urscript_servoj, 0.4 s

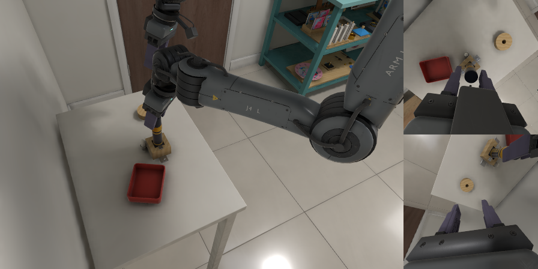R joints 18 33 -43 110 -76 -61 153, 390 -144 215, 28 8 -96, 45 87 21, 50. L joints 1 9 -35 95 -23 -73 27, 395 23 147, 24 -15 -96, -53 -85 0, 44. Torso joints 673. Base. Camera 365 566 726, -12 -63 -77, -99 12 6
servoj([0.3090, 0.5824, -0.7527, 1.9130, -1.3260, -1.0702, 2.6698]) # right
rq_move(118) # right
servoj([0.0168, 0.1606, -0.6190, 1.6598, -0.3952, -1.2677, 0.4788]) # left
rq_move(136) # left
set_torso([0.673])
set_base([0.000, 0.000, 0.0000])

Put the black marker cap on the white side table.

servoj([0.3091, 0.5825, -0.7523, 1.9128, -1.3263, -1.0693, 2.6697]) # right
servoj([0.0258, 0.1636, -0.6304, 1.6359, -0.3831, -1.2460, 0.4774]) # left
rq_move(244) # left
